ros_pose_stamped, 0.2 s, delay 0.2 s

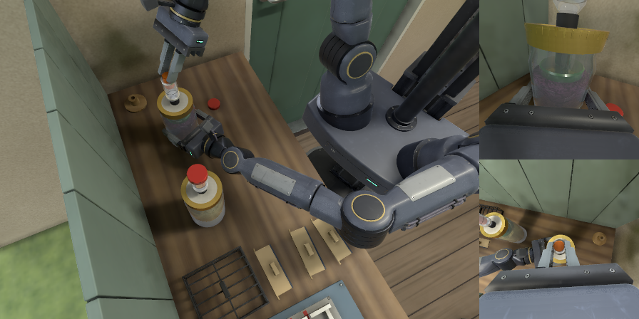R 452 -426 268, 54 -1 -84, -2 -100 0, 21. L 456 -432 71, 8 -98 -19, -100 -8 0, 91. Base. Camera 662 9 764, -32 -31 -90, -72 70 1
right_pose: {position: {x: 0.4521, y: -0.4255, z: 0.2682}, orientation: {x: 0.959, y: -0.011, z: 0.284, w: 0.004}}
right_gripper: {position: 0.0211}
left_pose: {position: {x: 0.4562, y: -0.4317, z: 0.0706}, orientation: {x: 0.569, y: -0.522, z: 0.467, w: 0.430}}
left_gripper: {position: 0.0911}
base: {forward: 0.0000, left: 0.0000, turn_left: 0.000}

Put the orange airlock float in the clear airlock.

right_pose: {position: {x: 0.4513, y: -0.4255, z: 0.2686}, orientation: {x: 0.959, y: -0.012, z: 0.283, w: 0.004}}
right_gripper: {position: 0.0361}
left_pose: {position: {x: 0.4559, y: -0.4318, z: 0.0709}, orientation: {x: 0.568, y: -0.523, z: 0.469, w: 0.430}}
left_gripper: {position: 0.0811}
base: {forward: 0.0000, left: 0.0001, turn_left: 0.000}
